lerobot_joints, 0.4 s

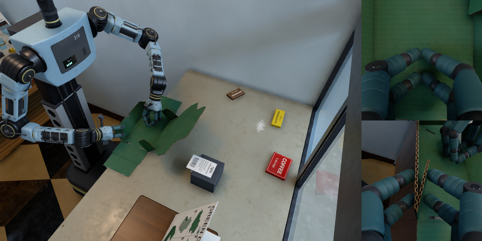R joints -18 25 -11 115 74 -59 -11, 361 -70 45, 25 83 -50, 88 1 47, 12, tips 18 -14 129, 19 14 129, -19 10 128, -19 -15 129. L joints 54 38 -80 92 81 -55 47, 454 46 27, 1 -50 -87, -100 -1 -1, 0, tips 19 6 131, 19 -8 131, -19 -8 130, -19 7 130. Torso joints 794. Base. Camera 1007 -689 1024, -31 61 -73, 89 46 0
{"right_j1.pos": -18.3, "right_j2.pos": 25.2, "right_j3.pos": -11.4, "right_j4.pos": 115.2, "right_j5.pos": 73.5, "right_j6.pos": -59.0, "right_j7.pos": -11.3, "right_grip.pos": 11, "right_thumb_x.pos": 18.2, "right_thumb_y.pos": -14.4, "right_thumb_z.pos": 128.9, "right_index_x.pos": 18.6, "right_index_y.pos": 13.6, "right_index_z.pos": 128.8, "right_middle_x.pos": -18.6, "right_middle_y.pos": 9.7, "right_middle_z.pos": 127.6, "right_ring_x.pos": -18.6, "right_ring_y.pos": -14.9, "right_ring_z.pos": 128.9, "left_j1.pos": 54.2, "left_j2.pos": 38.0, "left_j3.pos": -80.1, "left_j4.pos": 92.2, "left_j5.pos": 81.3, "left_j6.pos": -54.9, "left_j7.pos": 47.2, "left_grip.pos": 0, "left_thumb_x.pos": 18.7, "left_thumb_y.pos": 5.5, "left_thumb_z.pos": 130.5, "left_index_x.pos": 18.6, "left_index_y.pos": -7.6, "left_index_z.pos": 130.6, "left_middle_x.pos": -18.6, "left_middle_y.pos": -7.7, "left_middle_z.pos": 130.2, "left_ring_x.pos": -18.6, "left_ring_y.pos": 6.6, "left_ring_z.pos": 130.1, "t1.pos": 794.0, "forward.pos": 0.0, "left.pos": 0.0, "turn_left.pos": 0.0}

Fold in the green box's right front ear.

{"right_j1.pos": -17.4, "right_j2.pos": 27.1, "right_j3.pos": -9.1, "right_j4.pos": 114.2, "right_j5.pos": 77.0, "right_j6.pos": -61.5, "right_j7.pos": -10.7, "right_grip.pos": 64, "right_thumb_x.pos": 18.1, "right_thumb_y.pos": -40.6, "right_thumb_z.pos": 131.2, "right_index_x.pos": 18.6, "right_index_y.pos": 47.7, "right_index_z.pos": 129.2, "right_middle_x.pos": -18.6, "right_middle_y.pos": 38.9, "right_middle_z.pos": 131.7, "right_ring_x.pos": -18.6, "right_ring_y.pos": -40.7, "right_ring_z.pos": 131.0, "left_j1.pos": 53.2, "left_j2.pos": 37.5, "left_j3.pos": -80.3, "left_j4.pos": 90.5, "left_j5.pos": 81.9, "left_j6.pos": -54.2, "left_j7.pos": 45.6, "left_grip.pos": 0, "left_thumb_x.pos": 18.7, "left_thumb_y.pos": 3.7, "left_thumb_z.pos": 129.7, "left_index_x.pos": 18.6, "left_index_y.pos": -3.7, "left_index_z.pos": 129.4, "left_middle_x.pos": -18.6, "left_middle_y.pos": -2.8, "left_middle_z.pos": 129.1, "left_ring_x.pos": -18.6, "left_ring_y.pos": 1.1, "left_ring_z.pos": 129.0, "t1.pos": 793.0, "forward.pos": 0.1, "left.pos": 0.0, "turn_left.pos": 0.0}
